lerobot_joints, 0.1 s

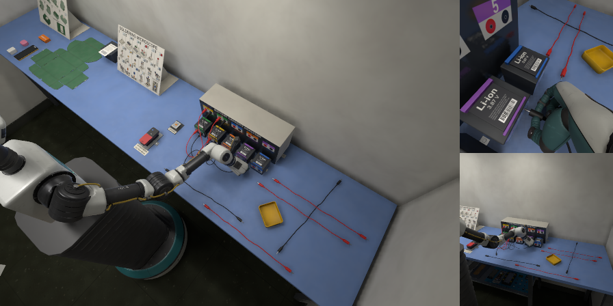R joints 40 12 45 -12 -63 93, 621 -411 23, 36 26 -90, 7 -97 -25, 1, tips 18 35 106, 18 57 108, 7 46 62, -10 43 55, -22 42 51. Torso joints 442. Base. Camera 134 -737 1207, 38 31 -87, 60 -80 -3
{"j1.pos": 39.6, "j2.pos": 12.2, "j3.pos": 44.9, "j4.pos": -11.9, "j5.pos": -62.9, "j6.pos": 93.3, "grip.pos": 1, "thumb_x.pos": 17.6, "thumb_y.pos": 35.0, "thumb_z.pos": 105.7, "index_x.pos": 18.4, "index_y.pos": 57.0, "index_z.pos": 107.8, "middle_x.pos": 6.6, "middle_y.pos": 45.8, "middle_z.pos": 61.8, "ring_x.pos": -10.0, "ring_y.pos": 43.1, "ring_z.pos": 55.3, "little_x.pos": -22.0, "little_y.pos": 42.3, "little_z.pos": 50.8, "t1.pos": 442.1, "forward.pos": 0.0, "left.pos": 0.0, "turn_left.pos": 0.0}

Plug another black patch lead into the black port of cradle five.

{"j1.pos": 39.6, "j2.pos": 12.2, "j3.pos": 45.0, "j4.pos": -11.9, "j5.pos": -62.9, "j6.pos": 93.4, "grip.pos": 0, "thumb_x.pos": 19.2, "thumb_y.pos": 42.6, "thumb_z.pos": 102.4, "index_x.pos": 19.6, "index_y.pos": 49.4, "index_z.pos": 103.4, "middle_x.pos": 6.6, "middle_y.pos": 45.8, "middle_z.pos": 61.7, "ring_x.pos": -10.2, "ring_y.pos": 43.4, "ring_z.pos": 55.7, "little_x.pos": -21.6, "little_y.pos": 42.3, "little_z.pos": 50.9, "t1.pos": 442.1, "forward.pos": 0.0, "left.pos": 0.0, "turn_left.pos": 0.0}
